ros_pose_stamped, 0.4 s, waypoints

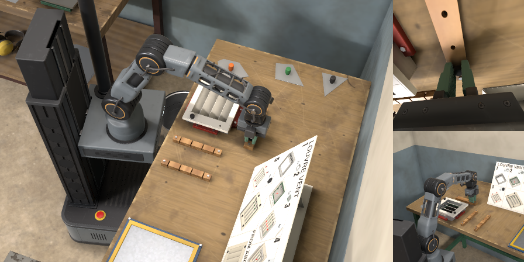R 522 -119 34, 0 0 -100, 97 -26 0, 14. Base. Camera 433 -1068 1386, -6 57 -82, 99 11 1
pose: {position: {x: 0.5225, y: -0.1185, z: 0.0338}, orientation: {x: 0.794, y: 0.607, z: 0.000, w: 0.001}}
gripper: {position: 0.0139}
base: {forward: 0.0000, left: 0.0000, turn_left: 0.000}

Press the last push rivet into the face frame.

pose: {position: {x: 0.5026, y: -0.1148, z: 0.0831}, orientation: {x: 0.794, y: 0.607, z: 0.000, w: 0.002}}
gripper: {position: 0.0003}
